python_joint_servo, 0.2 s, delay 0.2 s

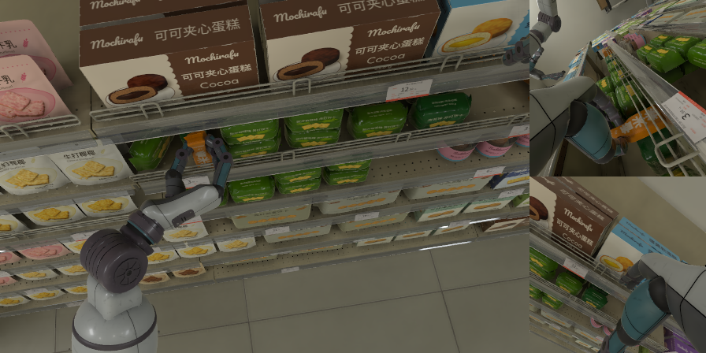R joints 163 34 -74 96 -84 108 -117, 596 -74 1474, 0 0 -100, 100 0 0, 119, tips 21 -14 152, 30 130 154, 6 130 155. L joints 57 61 12 113 109 -55 -109, 716 405 1250, 98 -17 -9, 17 99 0, 19, tips 22 -37 153, 30 -76 154, 6 -77 154. Torso joints 368. Camera 310 300 2040, 39 0 -92, -15 -99 -6
right.servo_j([2.846, 0.598, -1.285, 1.677, -1.472, 1.889, -2.038])
right.gripper.move(0.119)
right.move_thumb(0.021, -0.014, 0.152)
right.move_index(0.030, 0.130, 0.154)
right.move_middle(0.006, 0.130, 0.155)
left.servo_j([1.003, 1.071, 0.213, 1.969, 1.902, -0.956, -1.906])
left.gripper.move(0.019)
left.move_thumb(0.022, -0.037, 0.153)
left.move_index(0.030, -0.076, 0.154)
left.move_middle(0.006, -0.077, 0.154)
torso.move(0.368)

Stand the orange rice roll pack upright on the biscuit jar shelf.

right.servo_j([2.847, 0.598, -1.284, 1.676, -1.472, 1.890, -2.039])
left.servo_j([1.131, 1.118, 0.141, 1.934, 1.924, -0.969, -1.861])
left.gripper.move(0.016)
left.move_thumb(0.022, -0.039, 0.153)
left.move_index(0.030, -0.075, 0.154)
left.move_middle(0.006, -0.076, 0.154)
